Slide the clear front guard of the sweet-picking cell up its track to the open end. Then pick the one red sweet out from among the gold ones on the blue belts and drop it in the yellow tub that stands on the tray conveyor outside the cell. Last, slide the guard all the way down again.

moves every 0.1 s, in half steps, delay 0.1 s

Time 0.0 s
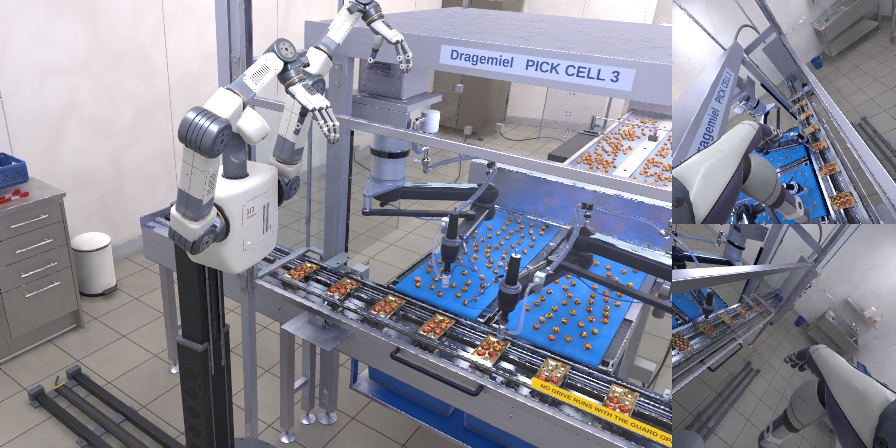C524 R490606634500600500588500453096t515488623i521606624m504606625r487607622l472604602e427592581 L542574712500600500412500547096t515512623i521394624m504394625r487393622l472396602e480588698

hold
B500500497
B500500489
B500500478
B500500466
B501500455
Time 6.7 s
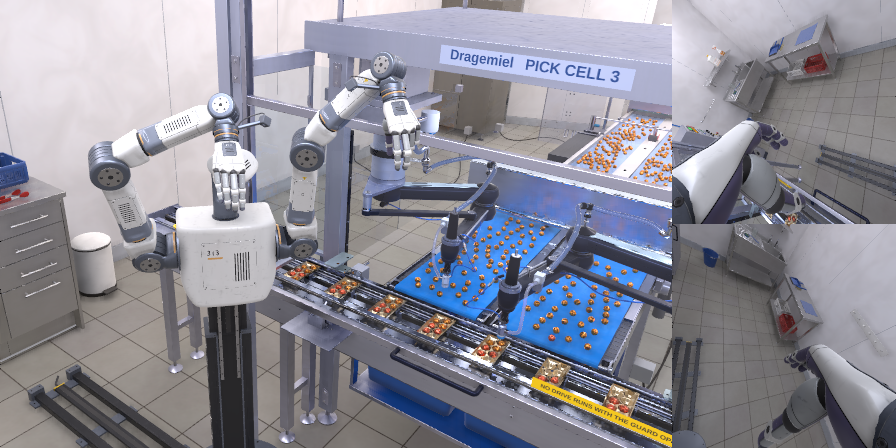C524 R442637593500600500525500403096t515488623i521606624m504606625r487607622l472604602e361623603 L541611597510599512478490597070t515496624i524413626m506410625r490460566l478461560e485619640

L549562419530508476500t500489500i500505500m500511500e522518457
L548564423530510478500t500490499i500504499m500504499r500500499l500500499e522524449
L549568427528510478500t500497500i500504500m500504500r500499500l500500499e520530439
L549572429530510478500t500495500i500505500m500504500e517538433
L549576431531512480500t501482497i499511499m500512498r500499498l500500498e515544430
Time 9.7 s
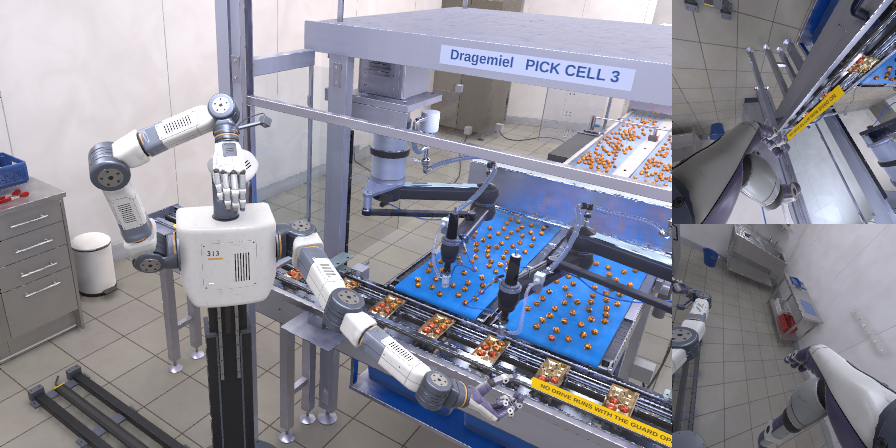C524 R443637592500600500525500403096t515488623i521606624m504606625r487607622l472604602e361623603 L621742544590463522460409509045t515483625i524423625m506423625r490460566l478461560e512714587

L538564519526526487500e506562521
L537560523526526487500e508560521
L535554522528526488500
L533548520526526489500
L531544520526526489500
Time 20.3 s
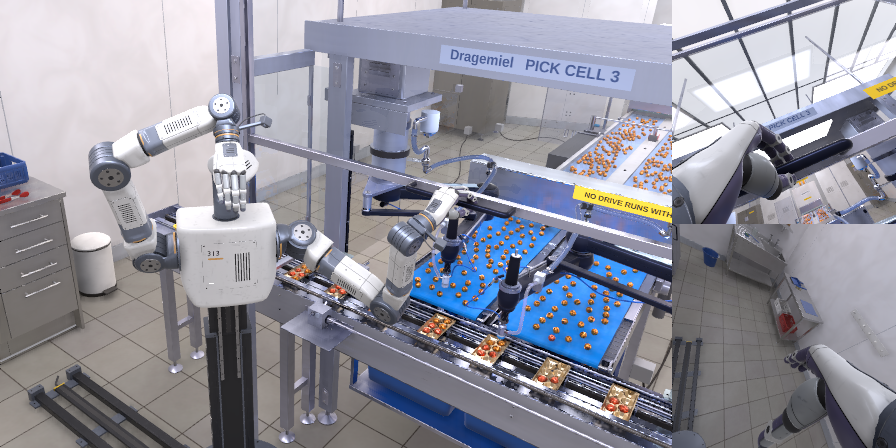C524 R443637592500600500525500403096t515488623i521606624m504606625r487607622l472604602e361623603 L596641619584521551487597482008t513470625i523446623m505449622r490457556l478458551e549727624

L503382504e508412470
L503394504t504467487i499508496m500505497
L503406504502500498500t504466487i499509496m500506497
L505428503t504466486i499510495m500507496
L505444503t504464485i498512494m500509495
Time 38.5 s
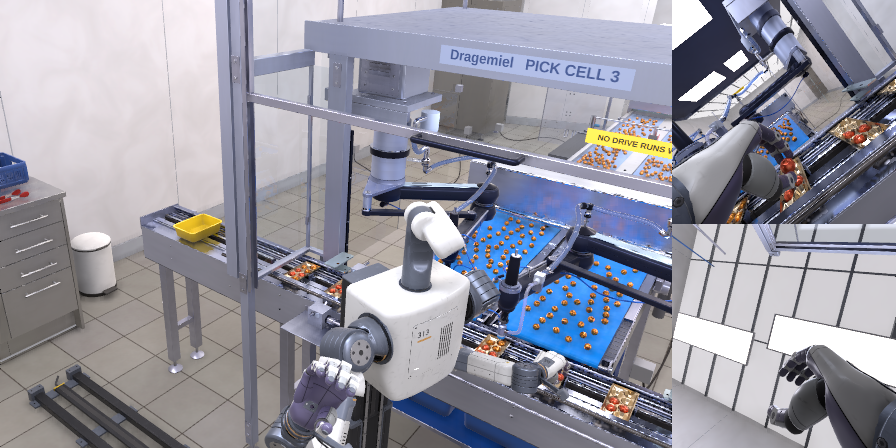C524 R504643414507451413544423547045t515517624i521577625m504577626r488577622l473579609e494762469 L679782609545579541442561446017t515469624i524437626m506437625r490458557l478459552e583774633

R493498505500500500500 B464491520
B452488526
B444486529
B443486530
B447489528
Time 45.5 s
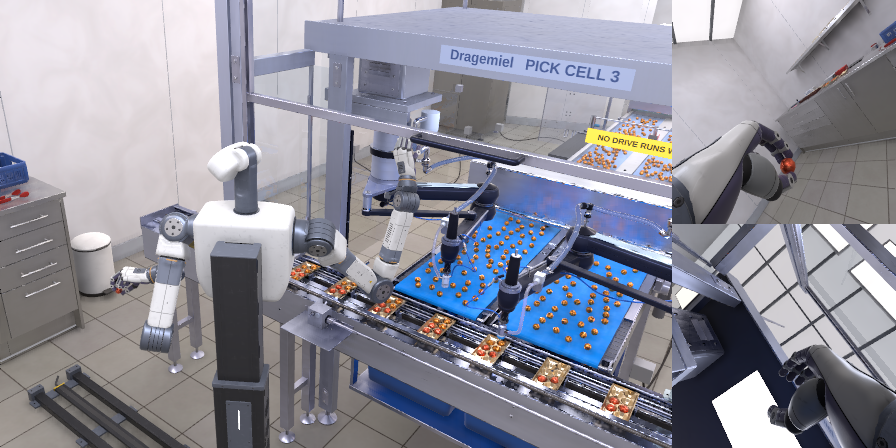C524 R574643746552451570436423494045t515517624i521577625m504577626r488577622l473579609e545762700 L313782716439579499579561502017t515469624i524437625m507437625r490458557l478459552e370774634

B510515465
L493504504 B513521455
B515526446
B516530437
B516534430
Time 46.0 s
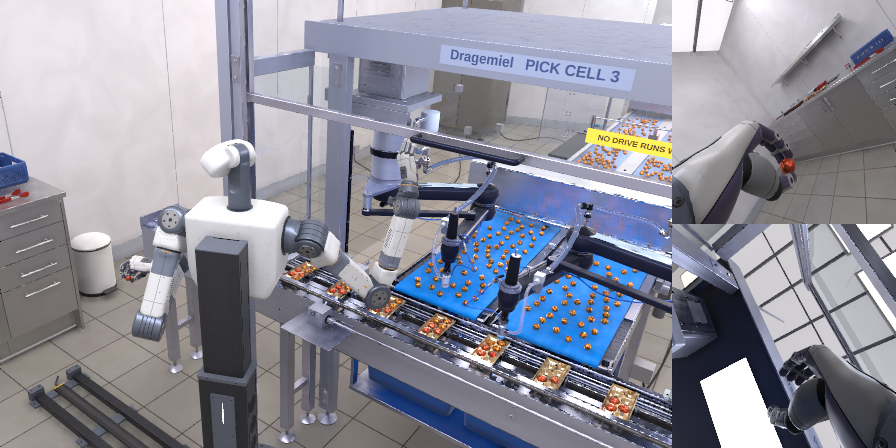C524 R576643731562451561436423504045t515517624i521577625m504577626r488577622l473579609e542762690 L314782741439579509578561490017t515469624i524437625m507437625r490458557l478459552e359774649

B516538424
B514541422
B512543420
B510544418
B508544418
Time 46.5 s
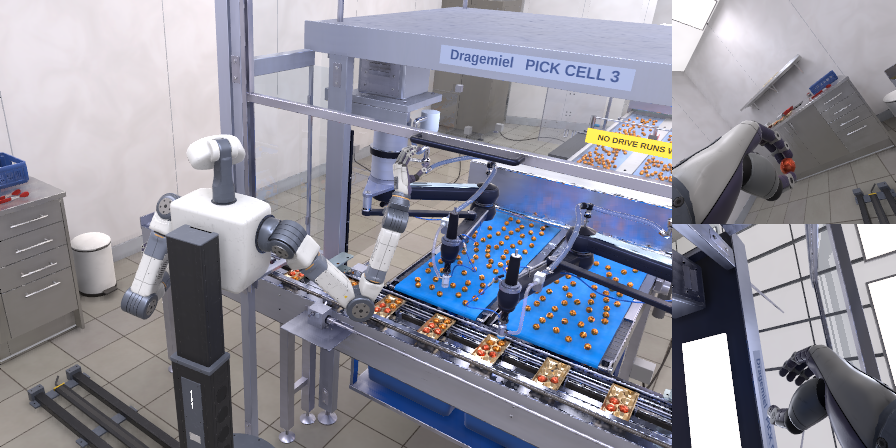C524 R572643699577451541439423522045t515517624i521577625m504577626r488577622l473579609e528762671 L323782783444579525572562468017t515469624i524437625m507437625r490458557l478459552e341774682

B505542423
B502540426
B499537431
B497532439
B497527448
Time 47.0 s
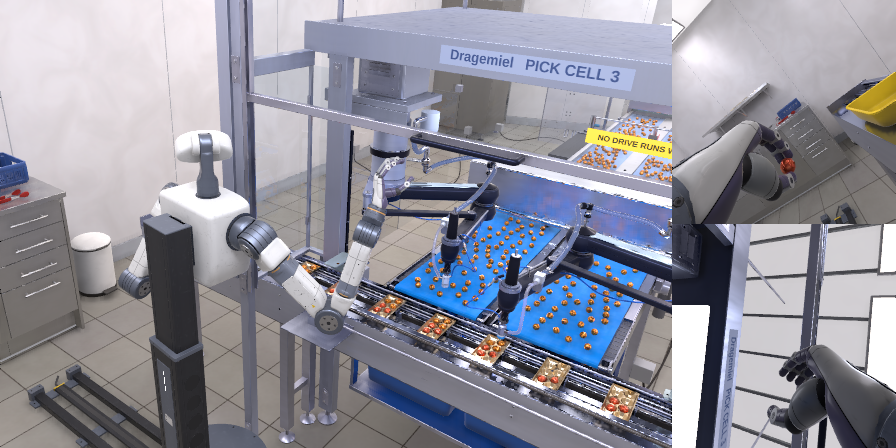C524 R555643667585451519448424538045t515517624i521577625m504577626r488577622l473579609e505762652 L338782815453579539561561450017t515469624i524437625m507437625r490458557l478459552e329774714

B497523457
B497517467
B497511478
B498505489
Lt502492498
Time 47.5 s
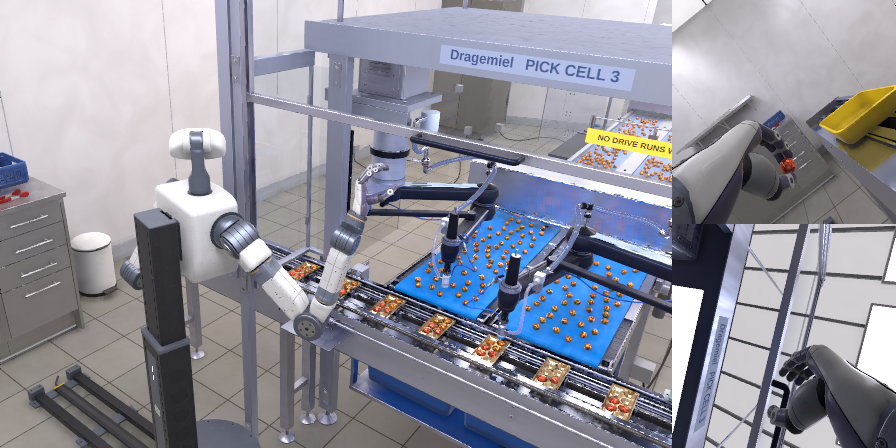C524 R543643653587451508453424544045t515517624i521577625m504577626r488577622l473579609e490762642 L347782827458579545554561443017t515469624i524437625m507437625r490458557l478459552e324774730

hold
hold
hold
hold
hold
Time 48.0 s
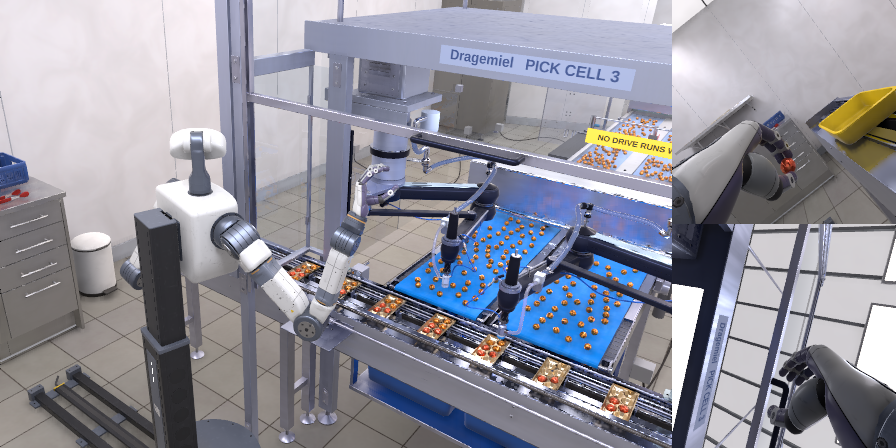C524 R544643652587451507453423544045t515517624i521577625m504577626r488577622l473579609e489762642 L348782827458579545554561443017t516469624i524437625m507437625r490458557l478459552e324774730

hold
hold
hold
hold
L498500519496508499500e474492525
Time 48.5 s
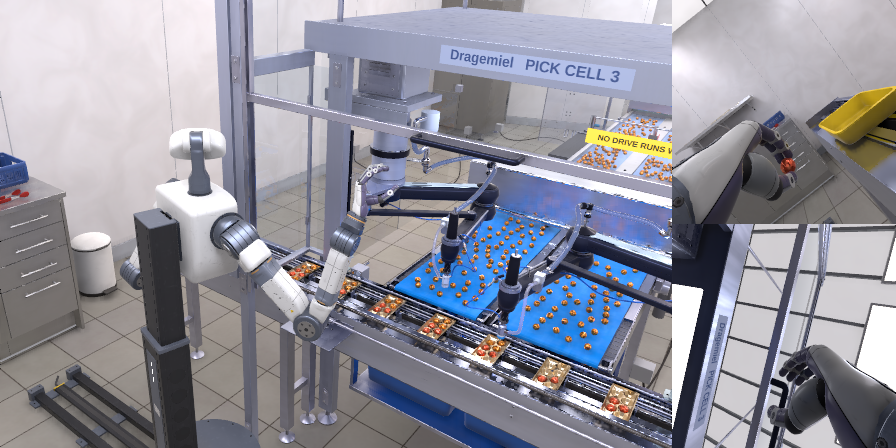C524 R543643652587451507453423544045t515517624i521577625m504577626r488577622l473579609e489762642 L348782827458579545554561443017t516469624i524437625m507437625r490458557l478459552e324774731

L497500537491516498500e449480549
L495500556487524496500e451480551
L493502569485530495500e462482542
L492500575483532495500
L494498575483534495500
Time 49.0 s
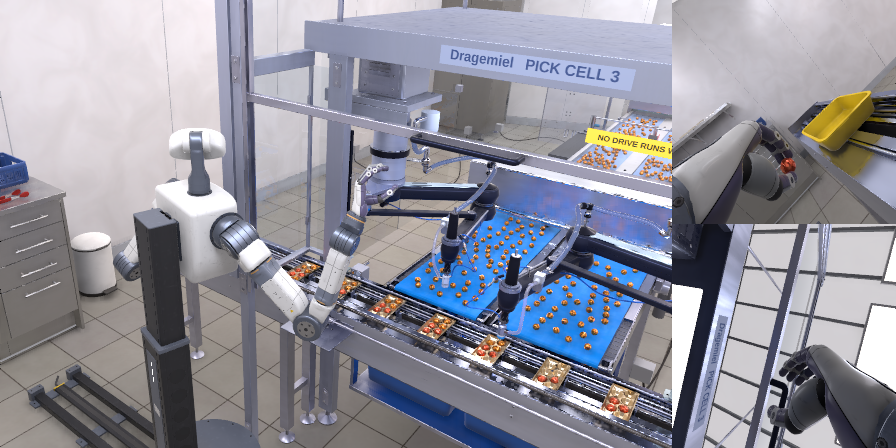C524 R543643652587451507453423544045t515517624i521577625m504577626r488577622l473579609e489762642 L347782839469584544543554427017t516469624i524437625m507437625r490458557l478459552e315770740

L494498573483532495500
L492500575485532495500e452458558
L493500577485534495500
L492500575483532495500
L494500575483532495500t500492497
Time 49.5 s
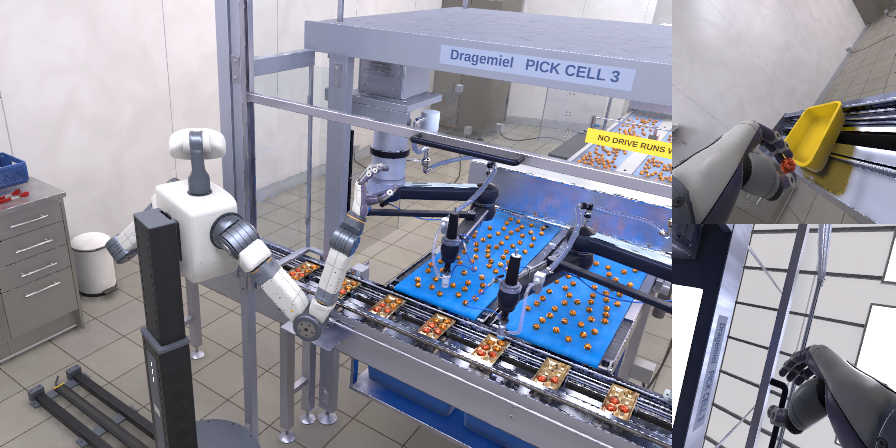C524 R543643652587451507453423544045t515517624i521577625m504577626r488577622l473579609e489762642 L346783861486592536518538409017t516469624i524437625m507437625r490458557l478459552e302758759

L494502575485532495500e464442566
L495504576485532495500
L493510579483532495500
L494518581483532495500
L494528581485532495500
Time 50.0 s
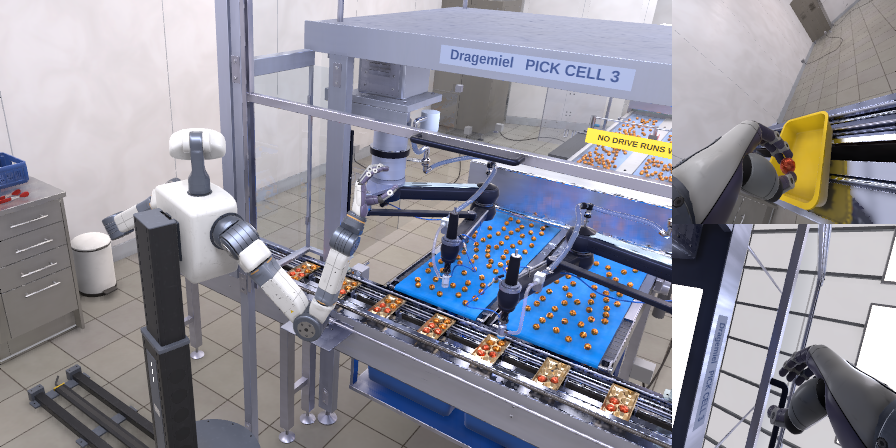C524 R543643652587451507453423544045t515517624i521577625m504577626r488577622l473579609e490762642 L346784879497597525495524403017t515469624i524437625m507437625r490458557l478459552e296746774

L496550574489524494500
L496570562493514497500e521472565
L496572542496506499500
L497560525
L498546513
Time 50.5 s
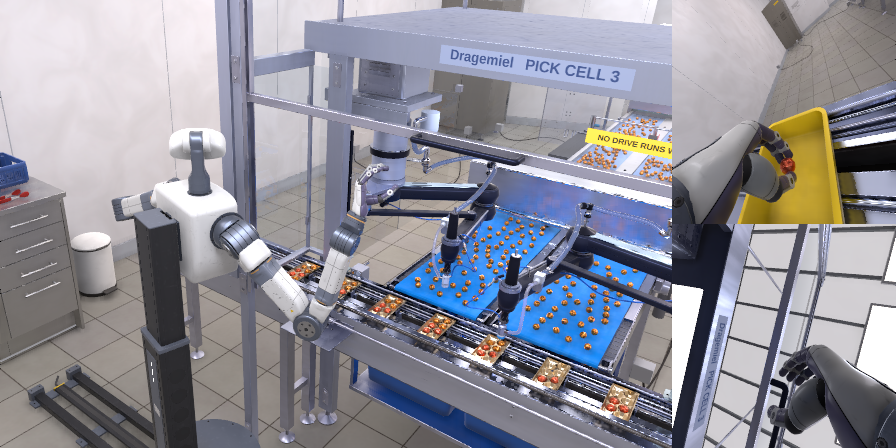C524 R543643652587451507453423544045t515517624i521577625m504577626r488577622l473579609e489762642 L345798895504599516480517403017t515469624i524437625m507437625r490458557l478459552e299735792

L500532508
L499518504
hold
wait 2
Lt500496500i500502500m500502500
Lt499500500i500501500m500501500
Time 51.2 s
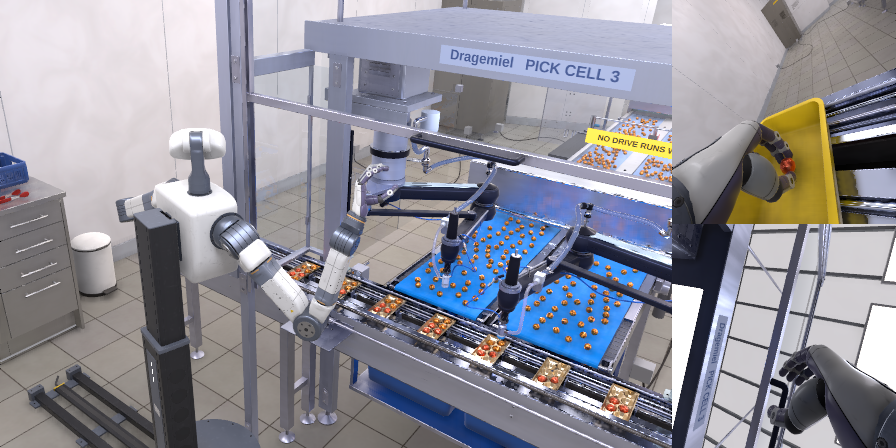C524 R543643652587451507453423544045t515517624i521577625m504577626r488577622l473579609e489762642 L345804896504599517480517403017t515469624i524437625m507437625r490458557l478459552e302737794

Lt500502500i500498500m500498500
Lt500504500i500496500m500496500
Lt500508500i500491500m500491500r500500502l500500502
Ll500500503
Lr500502506l500500503
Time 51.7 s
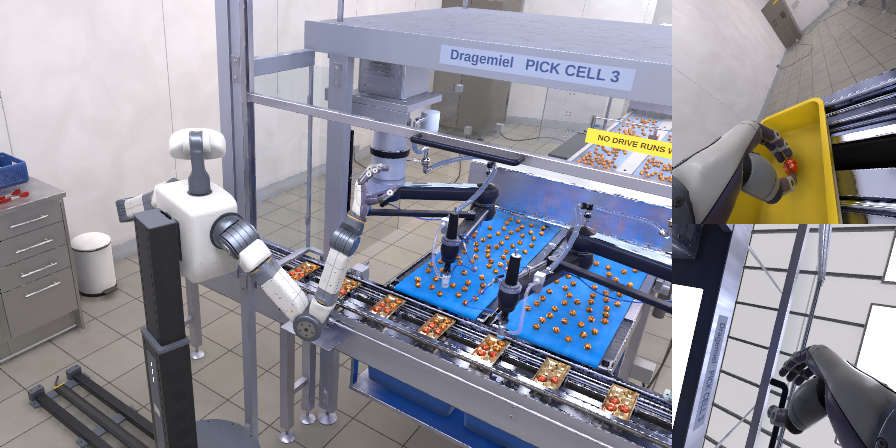C524 R543643652587451507453423544045t515517624i521577625m504577626r488577622l473579609e489762642 L345804896503599517480517403026t515474624i524432626m507432626r490458558l478459553e302737794

Li500499500r500501504l501502503
Lr500499504l501502503
Lr500500502l501501503
L500490500r500500502l500500502
L500472500m499500500l500500502
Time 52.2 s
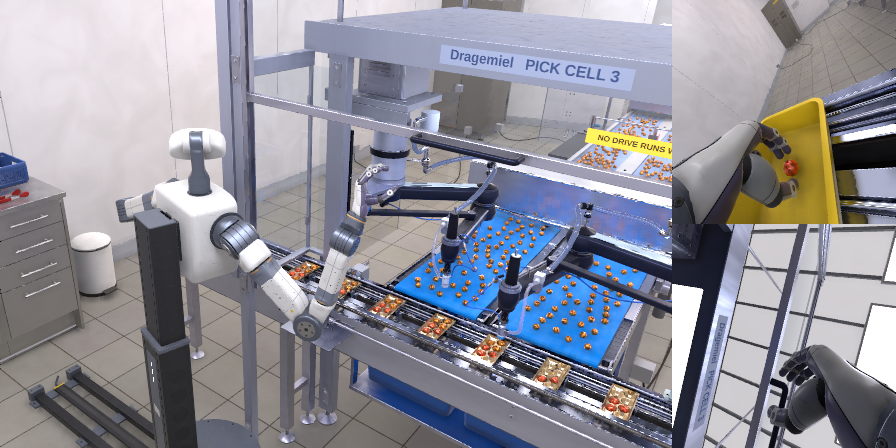C524 R543643652587451507453423544045t515517624i521577625m504577626r488577622l473579609e489762642 L345804896503599517480517403036t515479624i524428625m507427626r490458564l479461558e302737794

L500450500502500500500r500501501
L499430496r500501501
L495416493504500499500
L489410488508502498500
L484414483512500498500
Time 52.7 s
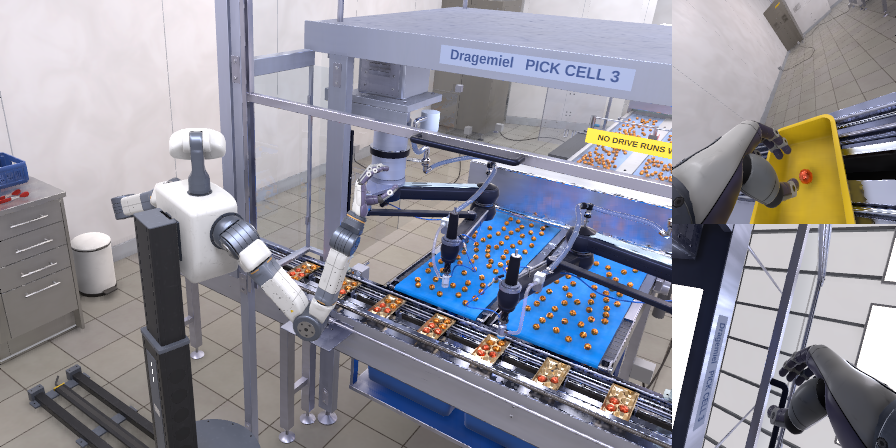C524 R543643652587451507453423544045t515517624i521577625m504577626r488577622l473579609e489762642 L344790896504598519480519404036t515479624i524428625m506427626r490460566l478461560e298733792

L482416479514500497500e485520454
L482424481514500497500e489522457
L485438485510500498500e490510469
L490458490508500498500
L495482495
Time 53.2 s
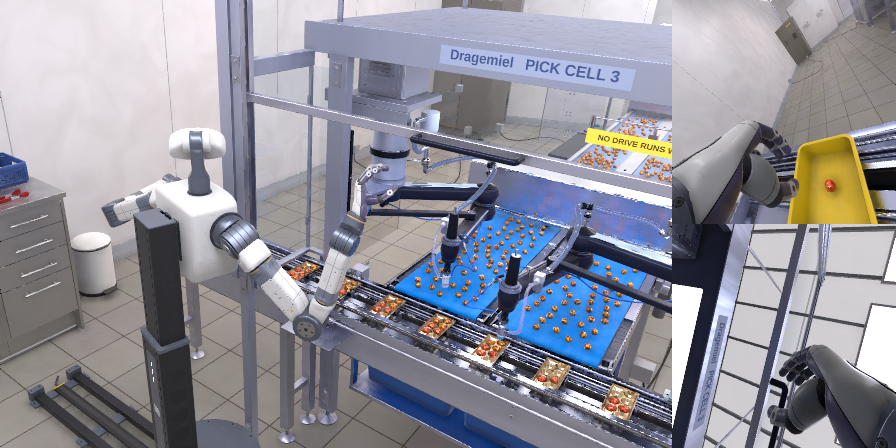C524 R543643652587451507453423544045t515517624i521577625m504577626r488577622l473579609e489762642 L340769891506595529481530407036t515479624i524428625m506427626r490460566l478461560e293736782

hold
hold
hold
hold
R502490489504494507500
R504478481505488515500
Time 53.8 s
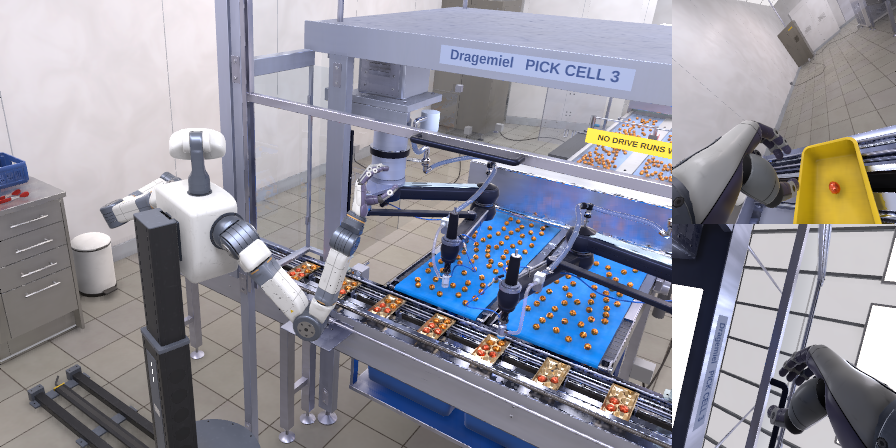C524 R543643652587451508453423544045t515517624i521577625m504577626r488577622l473579609e489762642 L339767891506595531481531407036t515479624i524428625m506427626r490460566l478461560e293736780

R504468471506484521500
R507462464509482525500
R509458462512480528500
R508458460512478528500
R506460460510478529500
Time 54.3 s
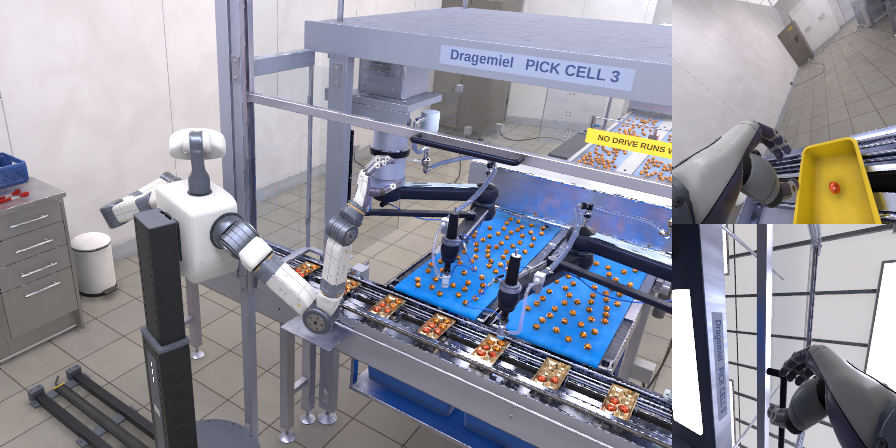C524 R545634644593470519465411530045t515517624i521577625m504577626r488577622l473579609e497751637 L339767891506595531481531407036t515479624i524428625m506427626r490460566l478461560e293736780

R506460460510478529500
R508458460510478529500
R509458464510478529500
R509458464512480528500
R511458463512480528500
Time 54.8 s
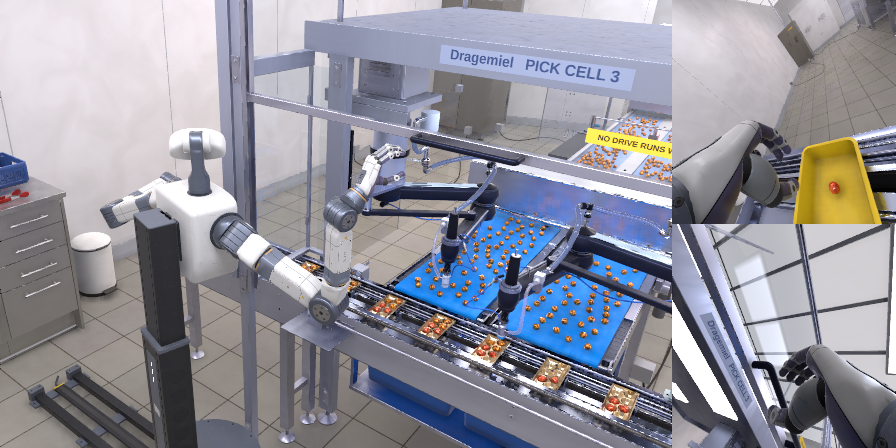C524 R548624634593492537485403516045t515517624i521577625m504577626r488577622l473579609e503734624 L339767891506595531481531407036t515479624i524428625m506427626r490460566l478461560e293736780

R515456464509478527500
R518454470509480527500
R528458486508486519500
R536464505504492509500
R538474517503498504500
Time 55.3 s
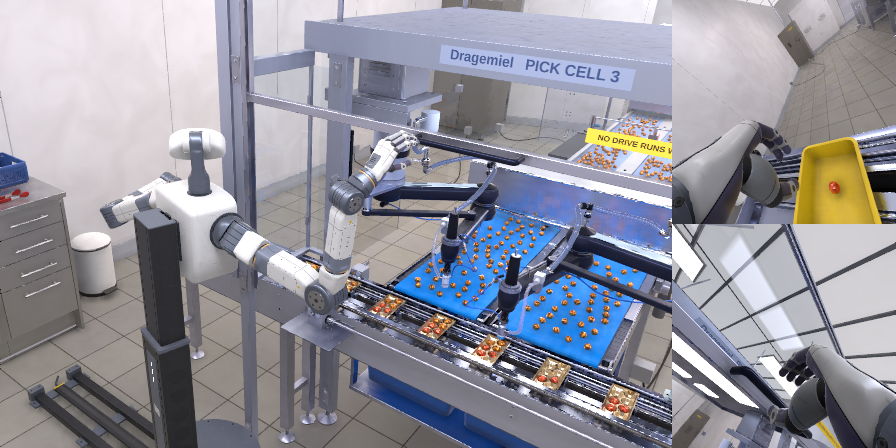C524 R553614628586507551504400507045t515517624i521577625m504577626r488577622l473579609e500716610 L339767891506595531481532407036t515479624i524428625m506427626r490460566l478461560e293736780

R530480518
R519490513
R507496503500500500500
hold
hold
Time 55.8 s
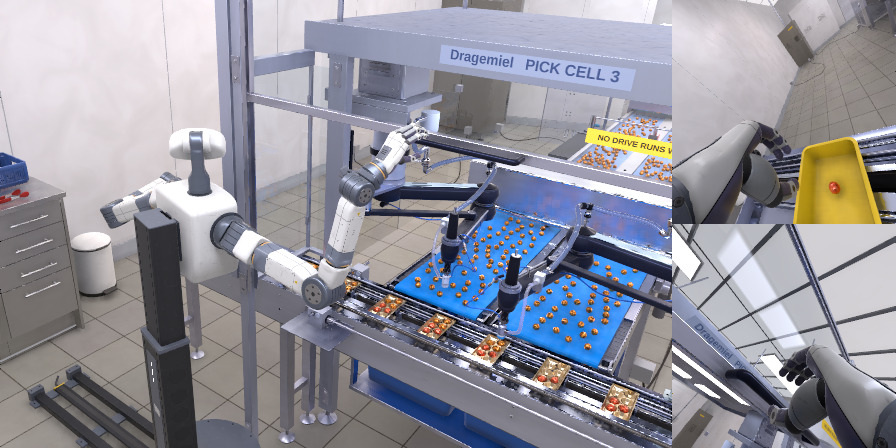C524 R558610631585508552505400507045t515517624i521577625m504577626r488577622l473579609e498710606 L339767891506595531481531407036t515479624i524428625m506427626r490460566l478461560e293736780

R524502518t500505500i500495500m500494499r500495500l500495500e508500511
R547506533e508494509
R554506536i500495500m500495500r500495500l500495500e503496504
R544506526500500498500t500504500i500495500m500496500r500495500l500495500e502494502
R525502515i500495500m500496500r500495500l500495500
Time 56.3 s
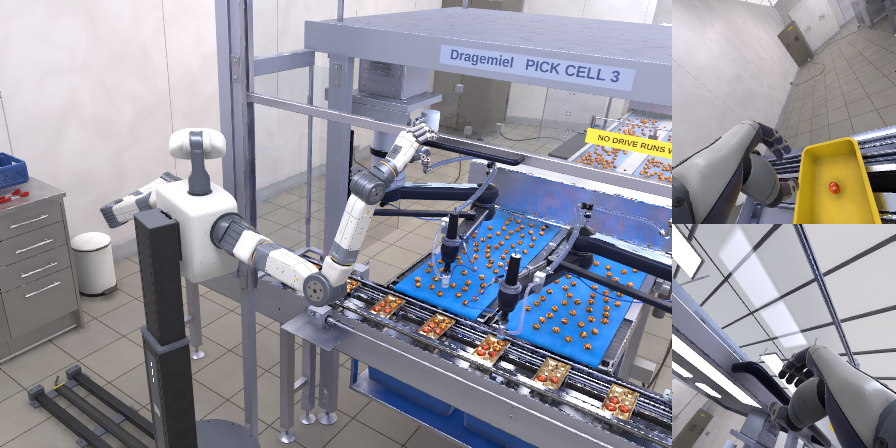C524 R567611637585508552505400507035t515522624i521572625m504571625r488572622l473574609e499709607 L340767891506595531481531407036t515479624i524428625m506427626r490460566l478461560e293736780

R514500507t500503500i500495500m500495500r500495500l500495500
Rt500503500i500495500m500496500r500495500l500495500
R502500502t500503500i500495500m500496500r500495500l500495500
Rt500503500i500495500m500495500r500495500l500495500
R500502502t500504500i500495500r500495500l500495500
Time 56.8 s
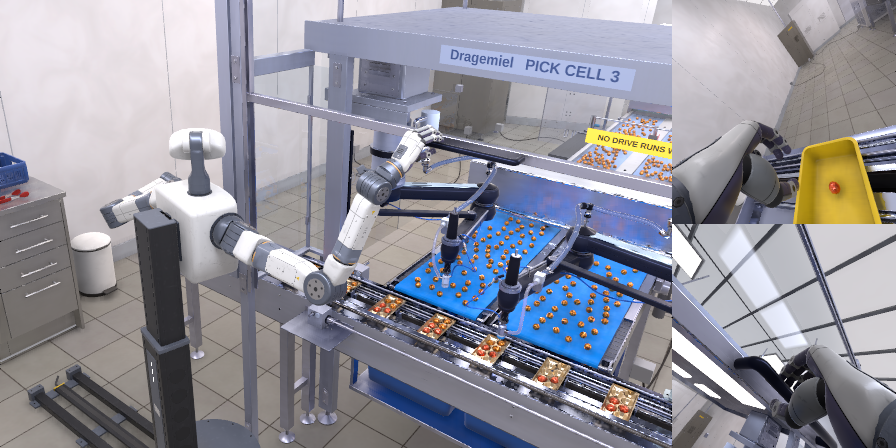C524 R570611638585508552505400507023t515526624i521564625m504565625r488564622l472566609e500708608 L339767891506595531481531407036t515479624i524428625m506427626r490460566l478461560e293736780

R500510500i500495500m500495500r500495500l500495500
R500522500t500504500i500495500m500495500r500494500l500495500
R502544500498500502500t499504500i500496500m500499500r500498499
R504570501497500505500t499504500i500498499m500498498
R509600502495498505500t500504500r501494497
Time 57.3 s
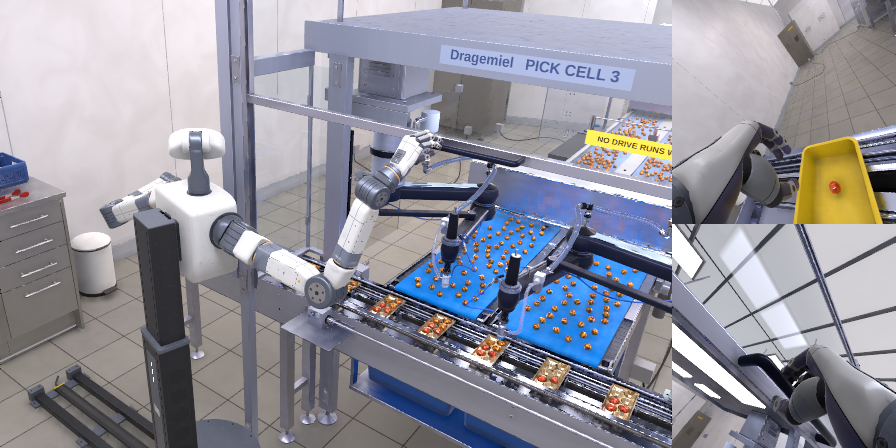C524 R569616638586507551504400507020t515532624i521565627m504568628r486568624l472559609e501712610 L339767891506595531481531407036t515479624i524428625m506427626r490460566l478461560e293736780

R511618502495498505500t500504500
R509628502495500507500t500504500m501494497r501492497
R509630502t500503499i499490497m501493497
R509628502495500507500t501512495i499485495m501490496r501492497
R508626500t503523489i499479493m500487495r501491497
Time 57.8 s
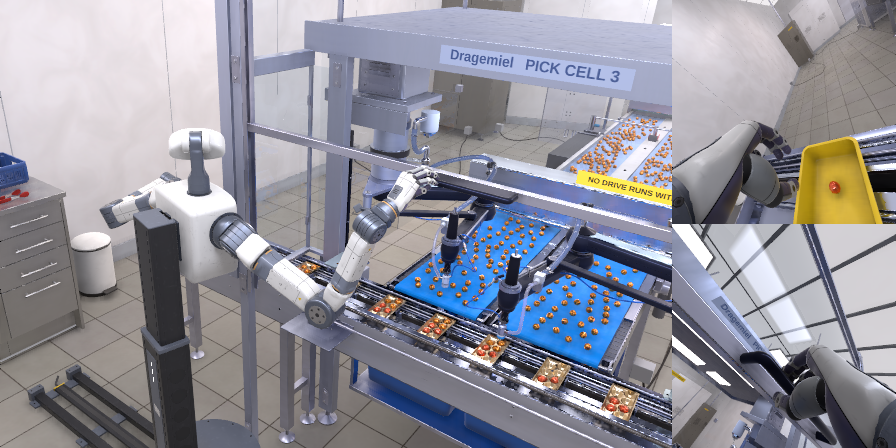C524 R569643638585510551506401510015t515538624i521566627m504570627r486570623l472559609e500735621 L339767891506595531481531407036t515479624i524428625m506427626r490460566l478461560e293736780

R508626500495498507500t504528485i499475491m500485495
R506628499495498507500t503524487
R506628499495498507500t503522488m501486495
R506626499
R506626499495500505500
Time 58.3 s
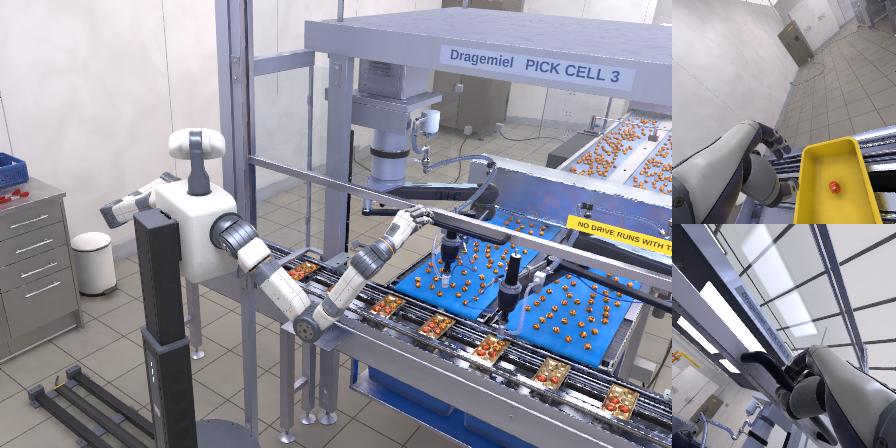C524 R569673638585514551509401514005t516544621i521562626m504567626r486569622l472559609e491756631 L339767891506595531481531407036t515479624i524428625m506427626r490460566l478461560e293736780

R506628499495500507500
R506630499495498507500
R506630499497498507500
R506630499497498507500
R506630499495500507500
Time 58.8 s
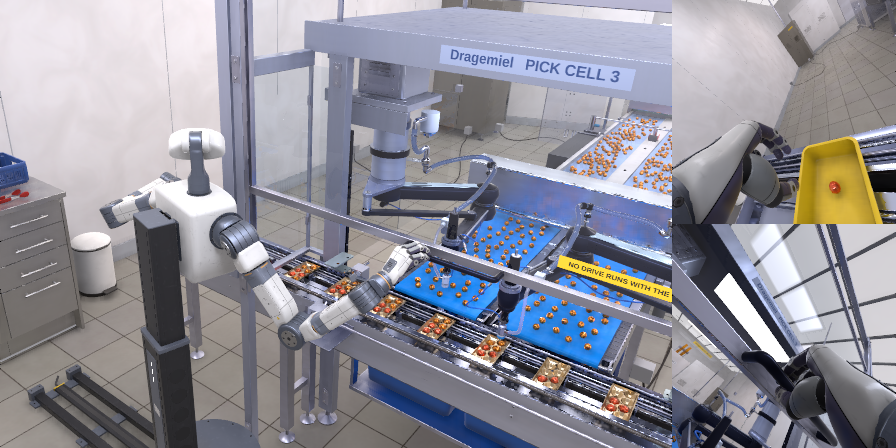C524 R569702638585518550511402517005t516545621i522562626m504567626r486569622l472559609e479770640 L339767891506595531481531407036t515479624i524428625m506427626r490460566l478461560e293736780

R506632499495500507500
R506632499495498507500e462526532
R508630498497498507500
R508630498497498507500
R506632499495500507500
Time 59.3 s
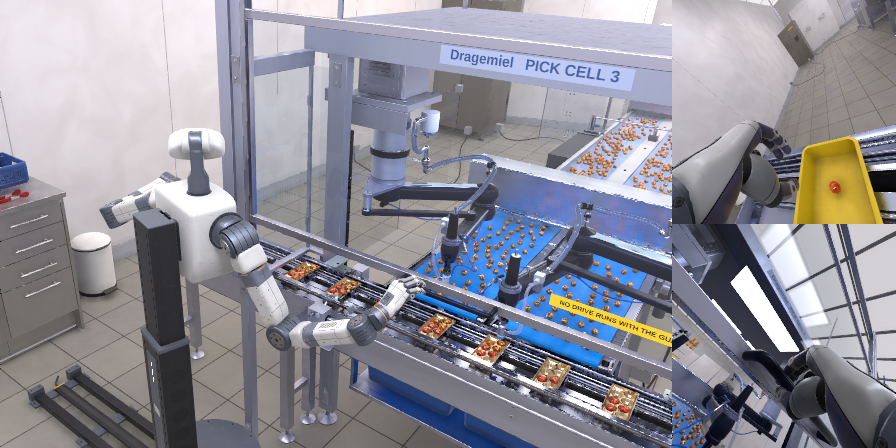C524 R569731638584521549513403520004t517545621i522561625m504566626r486568622l472559609e469777649 L339767891506595531481531407036t515479624i524428625m506427626r490460566l478461560e293736780

R507636496496500509500
R508636498
R508634498497498507500t501521489r502493498
R508634498495498507500
R507636496496500509500
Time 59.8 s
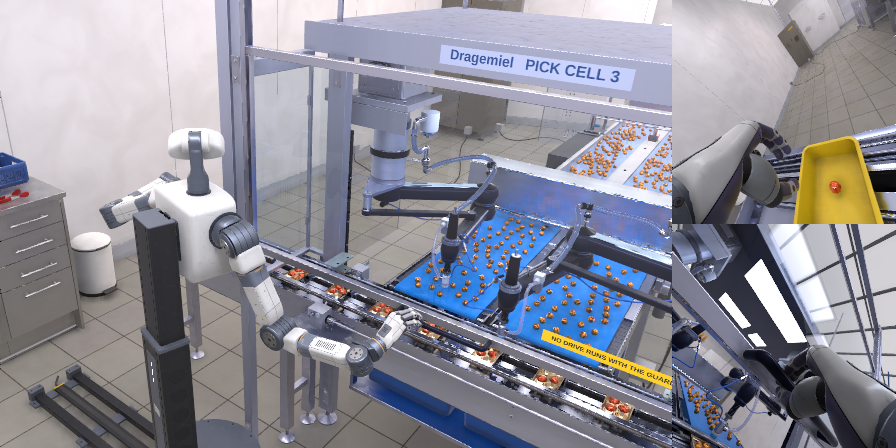C524 R569760638584524549514404523003t517545621i522561625m504566626r487569622l472559609e463780652 L339767891507595531481531407036t515479624i524428625m506427626r490460566l478461560e293736780

R508636498498500509500t501520489r501494499
R508632498498500509500
R505620497497500507500
R505602497497500507500
R505582497497500507500
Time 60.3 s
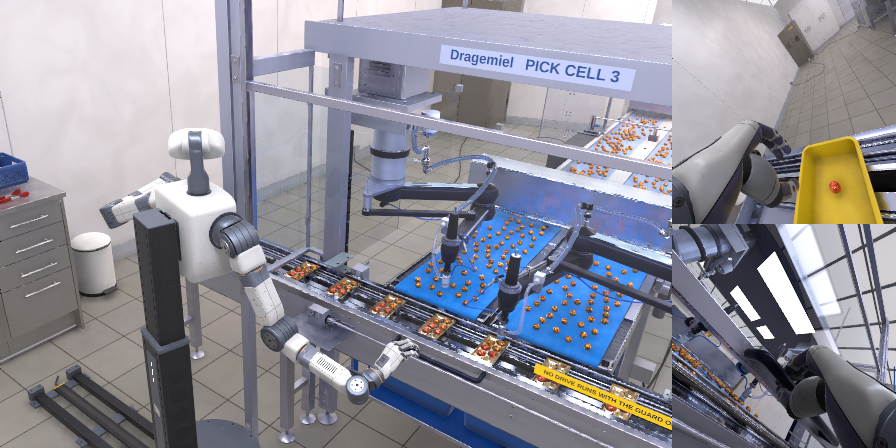C524 R570789639583528548517405526001t517546620i521559625m504565625r488569622l472559609e464779651 L339767891507595531481531407036t515479624i524428625m506427626r490460566l478461560e293736780

R505564495
R503548495
R503534495
R503524495498502502500
Rt501518490i499483493m500491496r500493498
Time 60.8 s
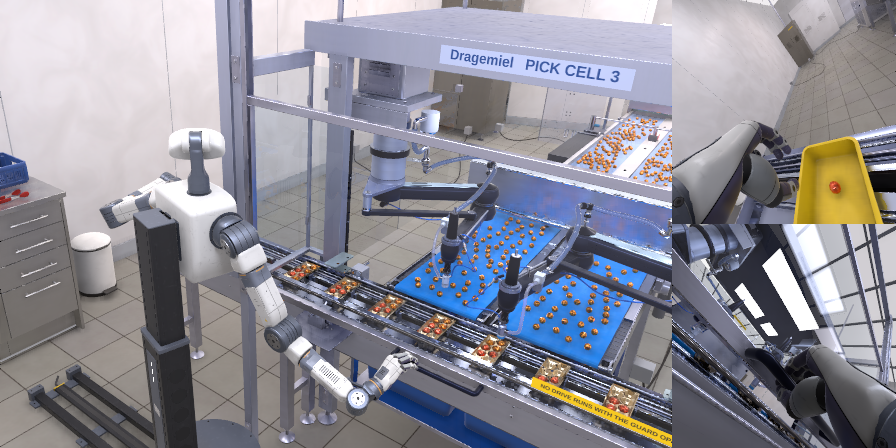C524 R570799639582530548518405527000t517547620i521559625m504563625r488569622l472559609e467778647 L339767891506595531481531407036t515479624i524428625m506427626r490460566l478461560e293736780

hold
R503518495501500504500
Rt500513494i498487495m500493497r500494499
R503512495t500504498i499495499m500498499r500498500
R503508495t500499500i500501500m500501500r500501500l500501500
R503502495t500497500i500503500m500503500r500503500l500503500
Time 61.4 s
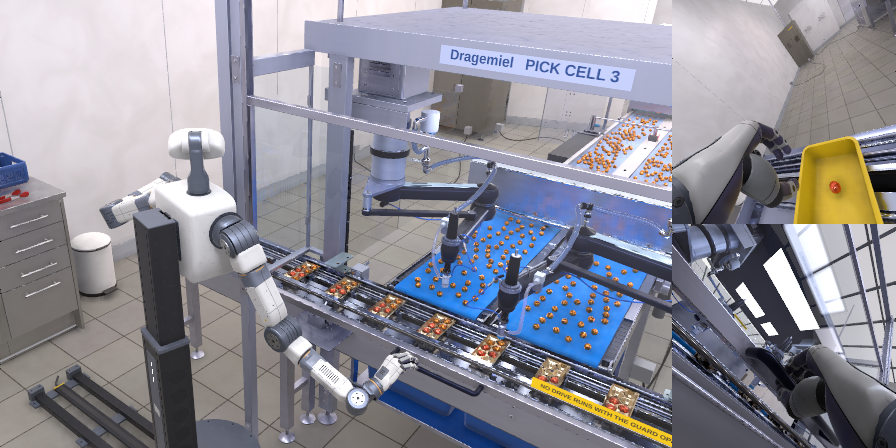C524 R570800639583530548519406528000t517547620i522559625m504564625r487570622l472559609e467778647 L339767891507595531481531407036t515479624i524428625m506427626r490460566l478461560e293736780

R501498496t500495501i500504500m500505500r500505500l500505500
R501492496t498474504i500517500m500515500r500515500l500518500
R500488498t498466504i499526500m500524499r501516500l499522501
R498488500i499519500m500517500r500513499l500519500
R496488501t500484501m500506500r500502499l501509500
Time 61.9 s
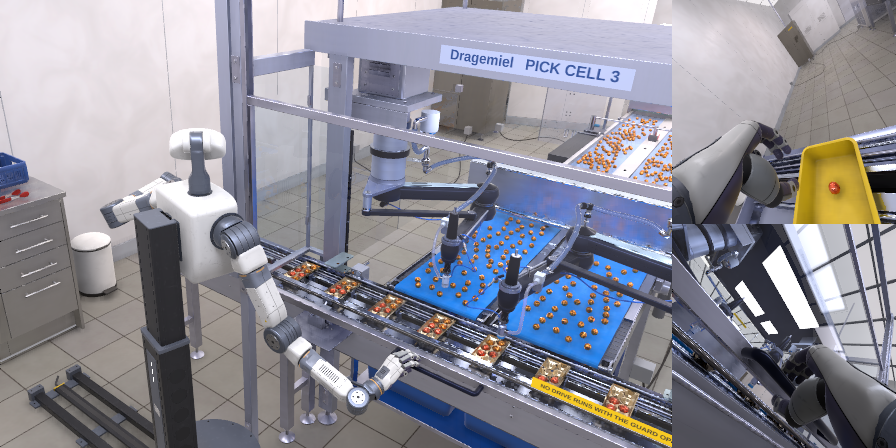C524 R570798638582531547520406527038t515525623i522577625m504579625r487584622l472576610e466778648 L340766891506595531481531407036t515479624i524428625m506427626r490460566l478461560e293736781

R484486491l501506499
R467484480t500497500r500498500
R442478467
R426474458
R419470453
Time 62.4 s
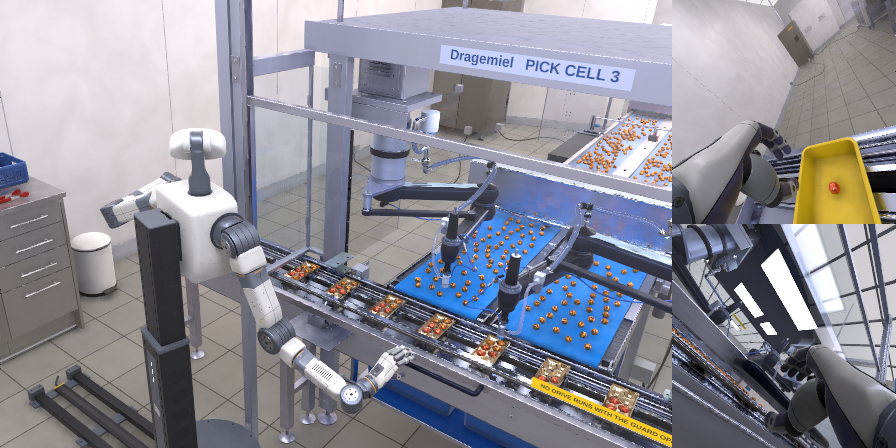C524 R561793633582532547520406528062t515509624i521585625m504586625r487586621l472588609e456782648 L340767891506595531481531407036t515479624i524428625m506427626r490460566l478461560e293736780

R421468452
R431474461
R447480470
R472490483
hold
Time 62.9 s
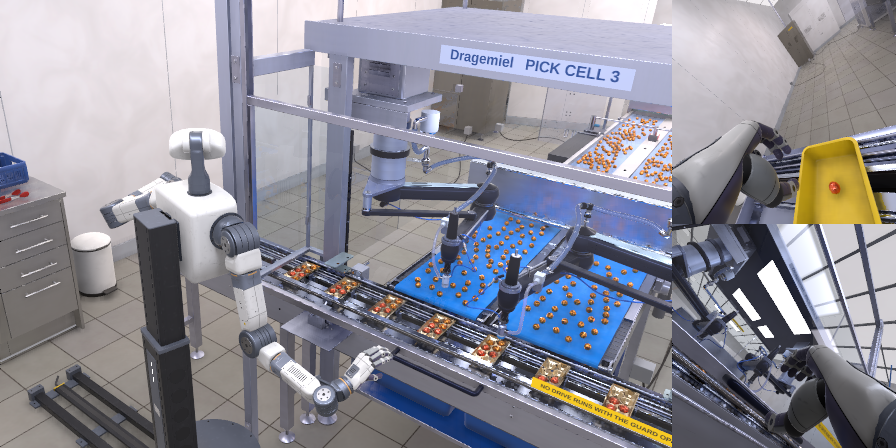C524 R544787623582531547520406528062t515509624i521585625m504586625r487586621l472588609e445784646 L339767891506595531481531407036t515479624i524428625m506427626r490460566l478461560e293736780

hold
R502502500
hold
hold
hold
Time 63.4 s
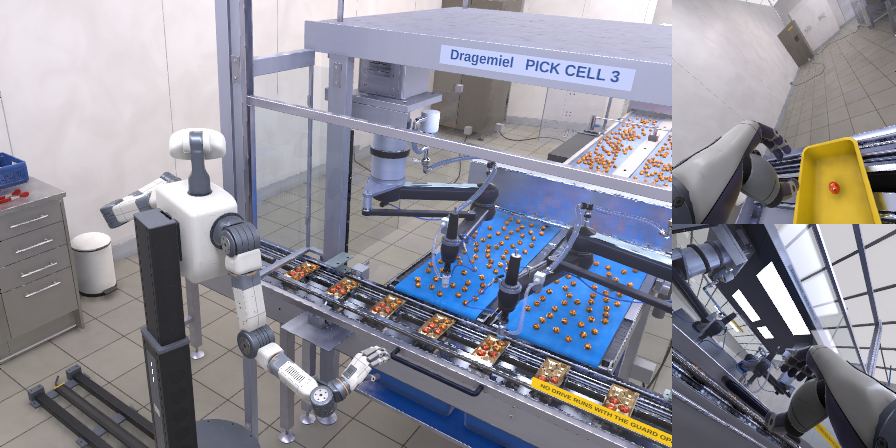C524 R544787623582531547520406527062t515509624i521585625m504586625r487586621l472588609e445784646 L339767891506595531481531407036t515479624i524428625m506427626r490460566l478461560e293736780

R500500500
hold
hold
hold
hold
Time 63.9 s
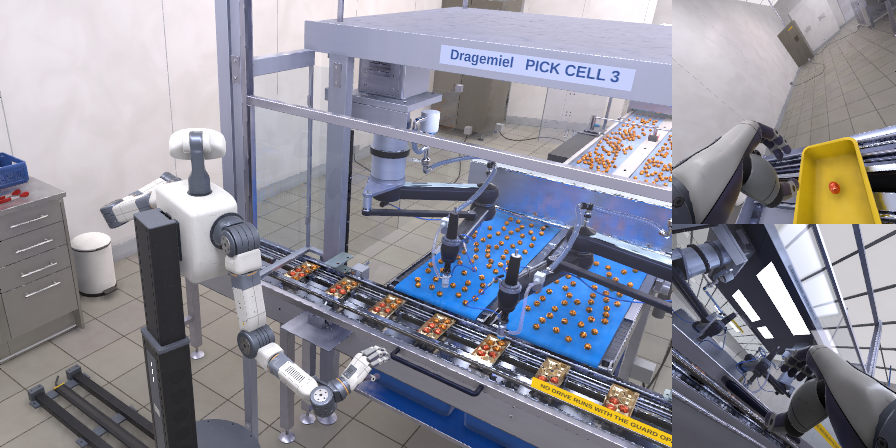C524 R544787623582531547520406527062t515509624i521585625m504586625r487586621l472588609e445784646 L339767891506595531481531407036t515479624i524428625m506427626r490460566l478461560e293736780

done
